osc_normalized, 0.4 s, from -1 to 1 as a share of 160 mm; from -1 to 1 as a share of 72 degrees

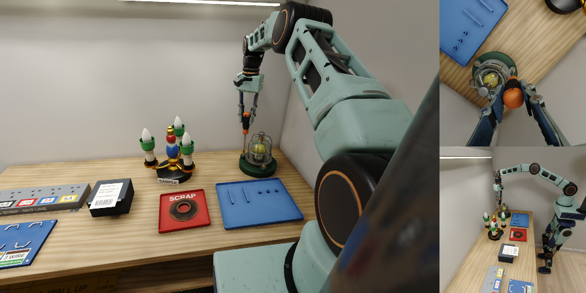R 709 -49 236, 0 0 -100, 55 84 0, 31. Base. Camera -87 187 580, 85 -13 -51, -14 -99 2

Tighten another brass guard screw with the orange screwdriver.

[0.010, 0.000, -0.011, 0.003, 0.001, -0.594, 1.00, 0.000, 0.000, 0.000]
